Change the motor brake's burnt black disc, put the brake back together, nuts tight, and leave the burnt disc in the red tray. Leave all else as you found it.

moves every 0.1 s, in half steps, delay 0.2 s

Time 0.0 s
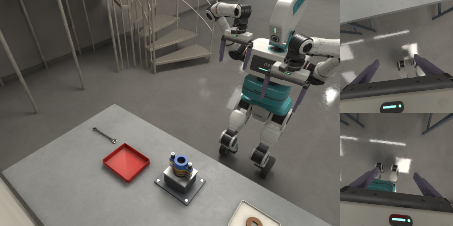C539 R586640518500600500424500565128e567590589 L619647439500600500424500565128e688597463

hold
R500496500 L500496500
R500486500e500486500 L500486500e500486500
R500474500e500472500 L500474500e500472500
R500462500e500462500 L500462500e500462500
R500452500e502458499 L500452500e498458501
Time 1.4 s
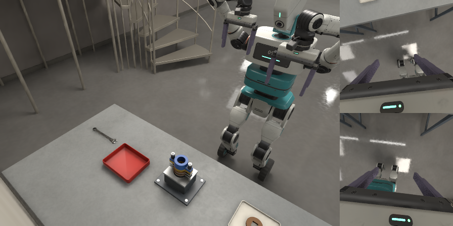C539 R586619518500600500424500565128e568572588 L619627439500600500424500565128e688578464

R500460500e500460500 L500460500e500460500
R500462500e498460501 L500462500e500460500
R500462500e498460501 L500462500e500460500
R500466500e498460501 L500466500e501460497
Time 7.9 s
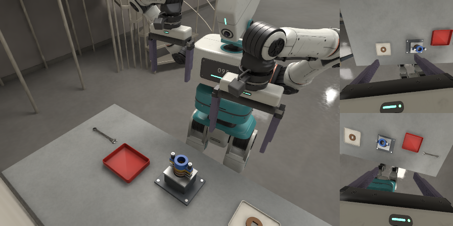C539 R502603424500600501415500553128e474554492 L546611351500600500415500553128e612560386

hold
hold
hold
R483516506500508500460 L508520493
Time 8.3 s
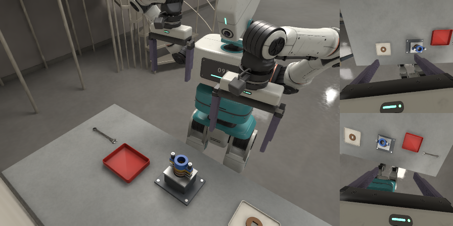C539 R503603425500600500415500553128e474554492 L547610352500600500415500553128e611560386

R464536512500520500460 L518542484
R447556518500530500460 L525564475e538528468
R434568522500534500500 L532578470e543536465
R426574525500538500500e447546539 L535588467e546544461
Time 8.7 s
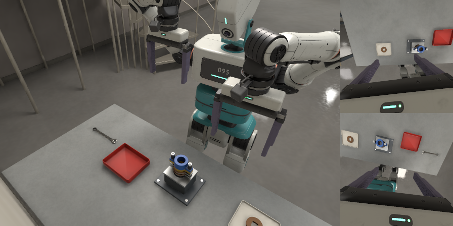C539 R499607426500600500419500559128e471556494 L549615350500600500415500553128e614562384

R424574525500540500460e444554535 L537590466e544550462
R424576525500540500460e446562533 L537590466e542548467
R424576525501540502460e454562534 L537590466e540554468
R424576525501540502460 L535586467e535552473
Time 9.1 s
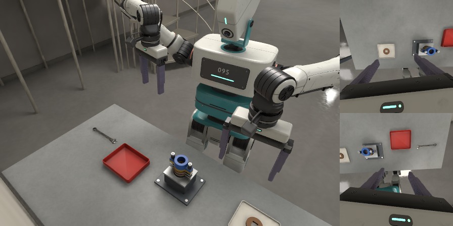C539 R484622431501600500439500579088e460565502 L556633343500600500415500553128e624571376

R424576525500540500460e465562535 L534580470
R425576527500540500480e468566536 L528562476
R425578527501540502500e473566534 L518544484e515528489
R424576525501540502500e479564532 L509522491
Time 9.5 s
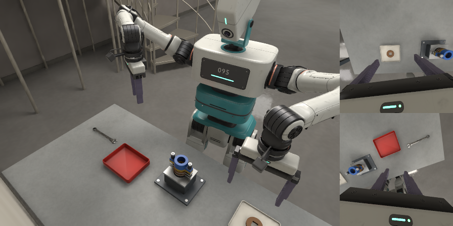C539 R467639437501600500466500594046e451579510 L564652336500600500415500553128e631581370

R424576525501540502500e483564531
R422576526501540502500e487560530
R424576525500540500500e491558528
R424576525500540500500
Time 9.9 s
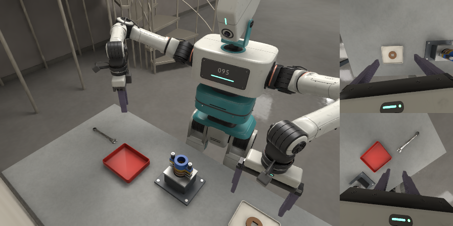C539 R453654442501600500492500600045e446593517 L567658334500600500415500553128e633585369

R424576525501540502500
R424574525499540503500
R424574525499540503500e498534513
R426572525501538502500
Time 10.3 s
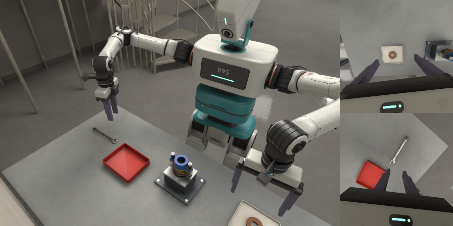C539 R434673448501600501526499597045e445603522 L567658334500600500415500553128e633585369

R432568523501536502500
R446554516499528503500
R462538513499520503500
R481518506499512503500
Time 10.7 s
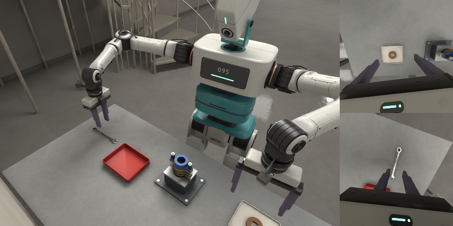C539 R418689453501600501553499585045e444609522 L566658334500600500415500553128e633585369

hold
hold
hold
hold
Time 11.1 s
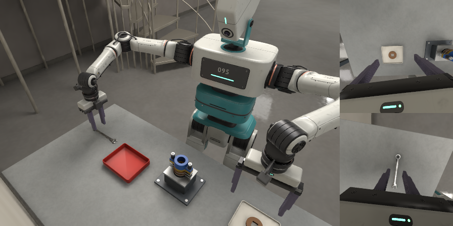C539 R413694455500600500561500579045e444610522 L566658334500600500415500553128e633585369

R499500498
hold
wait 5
R506522498499496498500
R508544497499494498500
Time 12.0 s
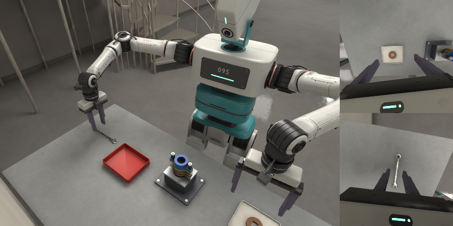C539 R413694455499600500561500579045e444610522 L567658334500600500415500553128e633585369

R506552498502496499500
R504548499
R502542499
R500536500
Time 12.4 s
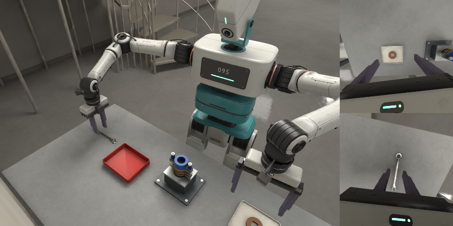C539 R414701454500600500559499581045e443612520 L566658334500600500415500553128e633585369

R500522500498498501500
hold
R501506502500500500460
R501506502500500500460
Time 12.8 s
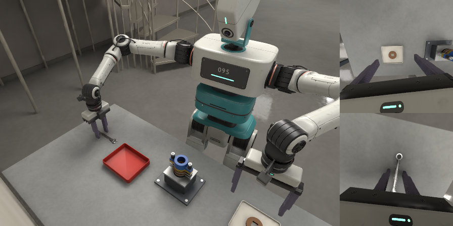C539 R414708454500600500559500581045e443613518 L567658334500600500415500553128e633585369

R500506500500500500460
hold
R500506500500500500476
hold
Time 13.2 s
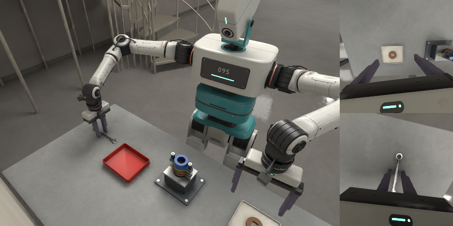C539 R414708454500600500558500581024e443613518 L567658334500600500415500553128e633585369

R501506502
hold
hold
R500500500
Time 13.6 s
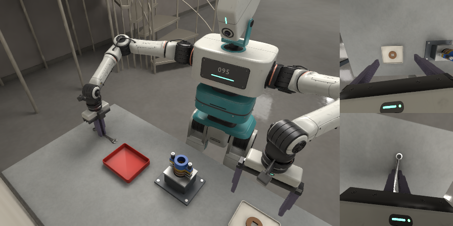C539 R414708454500600500558500581012e443613518 L567658334500600500415500553128e633585369

hold
hold
hold
R500500500500500500533
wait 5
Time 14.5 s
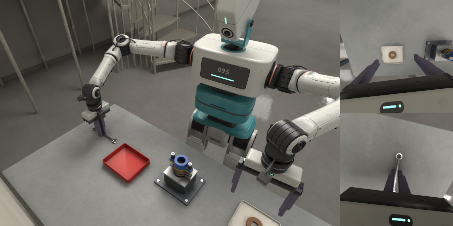C539 R414708454500600500558500581023e443613518 L567658334500600500415500553128e633585369

R500496500
R500482500
R500466500
R500450500
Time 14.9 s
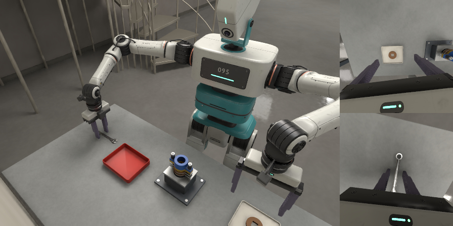C539 R414708454500600500558500581045e443613518 L566658334500600500415500553128e633585369

R500444500
R500452500
R500470500
R500486500
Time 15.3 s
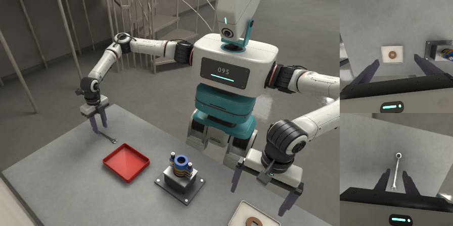C539 R414698454500600500558500581045e444612521 L567658334500600500415500553128e633585369

hold
hold
hold
hold
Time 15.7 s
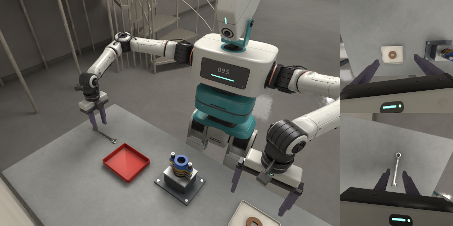C539 R415694454500600500558500581045e444611522 L567658334500600500415500553128e633585369

hold
R498502501
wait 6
R500522500
R500544500
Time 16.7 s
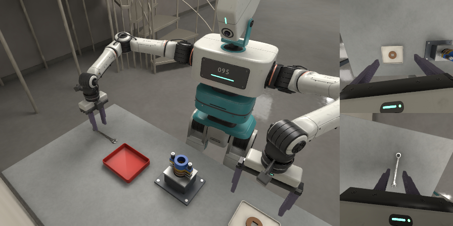C539 R414694454500600500558500581045e444611522 L566658334500600500415500553128e633585369

R500552500
R499546498
R499542498
R500536500
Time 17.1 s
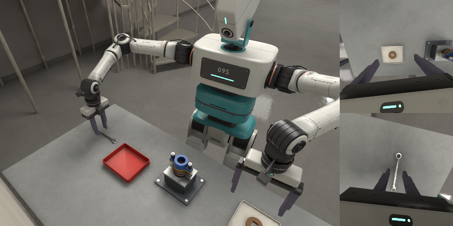C539 R414702454500600500558500581045e443612520 L566658334500600500415500553128e633585369

R501522502
hold
R501508502500500500460
R501508502500500500460
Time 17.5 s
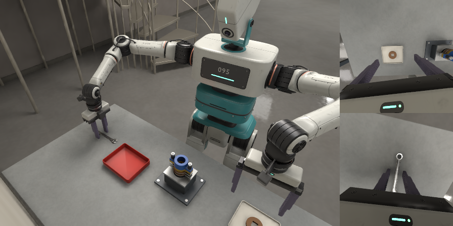C539 R414708454500600500558500581045e443614518 L567658334500600500415500553128e633585369

R501508502500500500460
R500508500500500500460
R498508501500500500480
hold
L498500501
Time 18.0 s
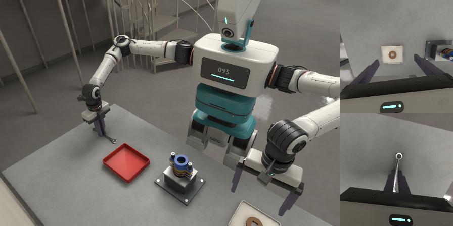C539 R414708454500600500558500581013e443614518 L567658334500600500415500553128e633585369

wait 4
R498502501
hold
hold
R500502500
R500500500
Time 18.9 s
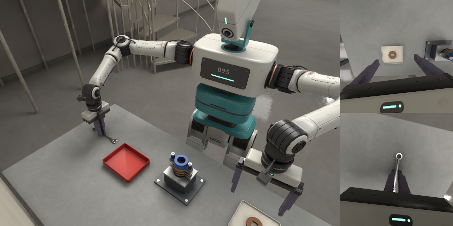C539 R414708454500600500558500581012e443614518 L567658334500600500415500553128e633585369

hold
hold
hold
hold
R500500500500500500533
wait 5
R500494500
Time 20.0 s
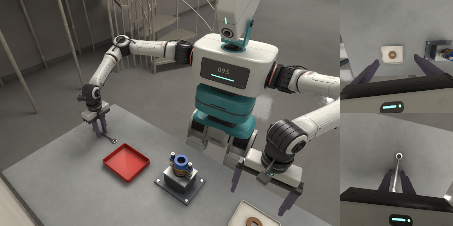C539 R414708454500600500558500581042e443614518 L566658334500600500415500553128e633585369

R501480502
R501462502
R501448502
R500446500
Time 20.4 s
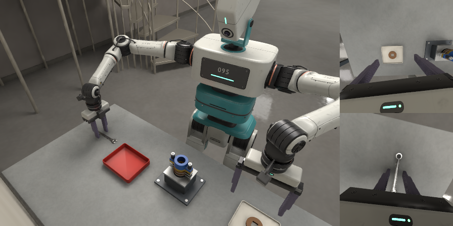C539 R414706454500600500558500581045e443614519 L566658334500600500415500553128e633585369

R500456500
R500472500
hold
hold
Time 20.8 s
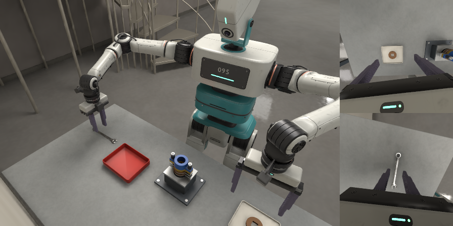C539 R414696454500600500558500581045e444612522 L566658334500600500415500553128e633585369

hold
hold
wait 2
R502522499
R503544501500502500500
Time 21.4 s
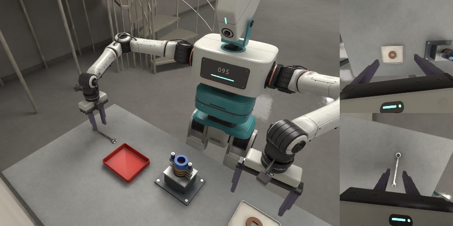C539 R414694454500600500558500581045e444612522 L566658334500600500415500553128e633585369

R501552502
R498548501
R500542500
R500536500
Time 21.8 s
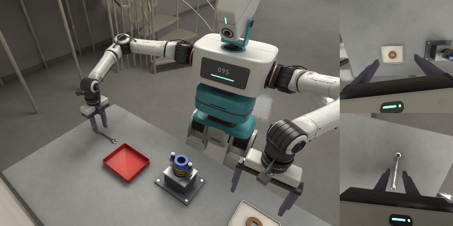C539 R415700454500600500559499581045e443613520 L566658334500600500415500553128e633585369

R500522500
hold
R501508502500502500460
R501508502500502500460
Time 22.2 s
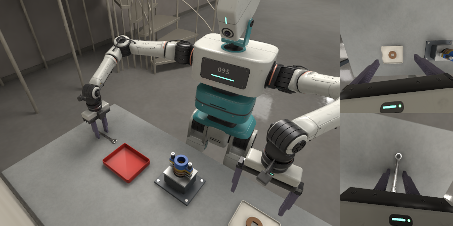C539 R414708454500600500559500581045e443615518 L567658334500600500415500553128e633585369

R501508502500500500460
hold
R500508500500500500465
hold
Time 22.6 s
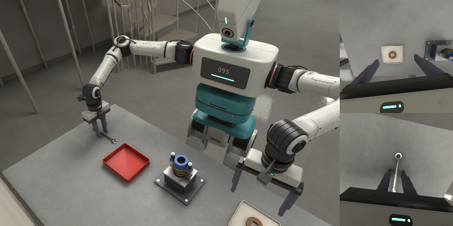C539 R414708454500600500559500581025e443615518 L567658334500600500415500553128e633585369

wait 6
R500502500
hold
hold
hold
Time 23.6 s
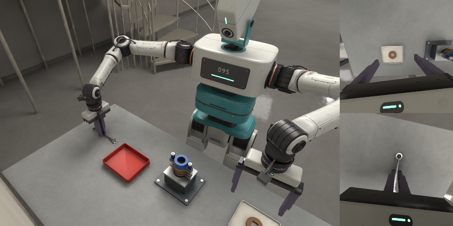C539 R414708454500600500559500581012e443615518 L567658334500600500415500553128e633585369

R500500500
hold
hold
hold
R500500500500500500533
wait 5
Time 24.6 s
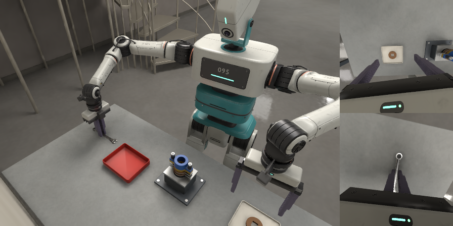C539 R414708454500600500559500580023e443615519 L566658334500600500415500553128e633585369

R500498500
R500486500
R501470502
R501454502
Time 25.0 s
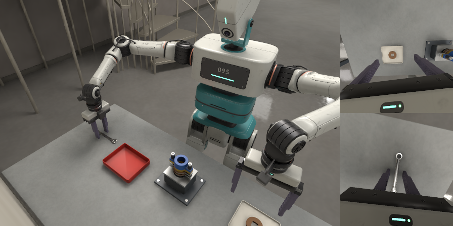C539 R415708454500600500559500580045e443615519 L566658334500600500415500553128e633585369

R500444500
R498450501
R500466500
R499482498
